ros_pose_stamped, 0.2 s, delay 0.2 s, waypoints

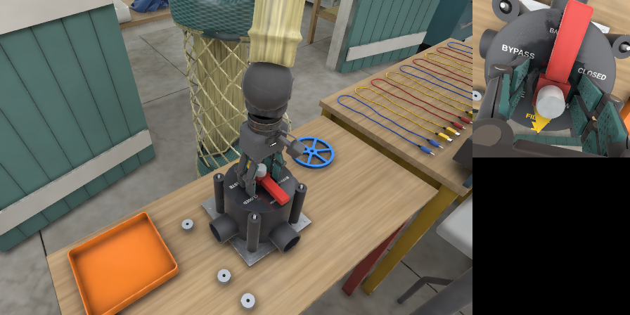R 521 -613 157, 0 -1 -100, -25 -97 1, 63. Camera 749 -975 645, -45 55 -71, 77 63 0
pose: {position: {x: 0.5215, y: -0.6134, z: 0.1569}, orientation: {x: 0.992, y: -0.128, z: 0.003, w: 0.003}}
gripper: {position: 0.0627}

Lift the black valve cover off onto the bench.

pose: {position: {x: 0.5216, y: -0.6122, z: 0.1562}, orientation: {x: 0.991, y: -0.130, z: -0.001, w: 0.001}}
gripper: {position: 0.0295}
